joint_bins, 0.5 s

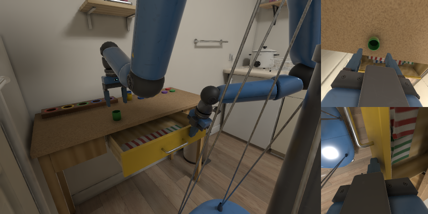R joints -46 -23 105 -16 -69 -41, 298 -70 700, 35 0 -94, 94 1 35, 0. L joints -3 18 92 0 -110 2, 536 195 854, 0 0 -100, 0 -100 0, 69. Torso joints 672. Base. Camera -128 412 1078, 77 -54 -36, -58 -81 -2

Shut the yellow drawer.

133 131 124 124 134 125 0 128 128 128 128 128 128 187 128 128 128 128
